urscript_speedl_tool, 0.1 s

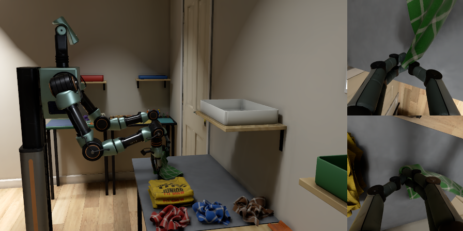R -85 568 1557, -1 95 30, -41 -28 87, 0, tips 0 -6 146, 12 3 147, -12 6 147. L -45 567 1898, 36 93 -9, -91 33 -23, 0, tips 0 3 145, 12 -4 148, -12 -2 145. Base. Camera 1413, 0 18 98, 100 -1 0

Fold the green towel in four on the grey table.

speedl(in_tool([0.098, 0.039, 0.092, -0.23, 0.28, 0.05]), a=5) # right
rq_move(255) # right
set_thumb([0.000, 0.000, 0.000]) # right
set_index([0.000, 0.000, 0.000]) # right
set_middle([0.000, 0.000, 0.000]) # right
speedl(in_tool([-0.041, 0.085, 0.039, -0.25, -0.02, -0.01]), a=5) # left
rq_move(254) # left
set_thumb([0.000, 0.000, 0.000]) # left
set_index([0.000, 0.000, 0.000]) # left
set_middle([0.000, 0.000, 0.000]) # left
set_base([0.000, 0.000, 0.00])
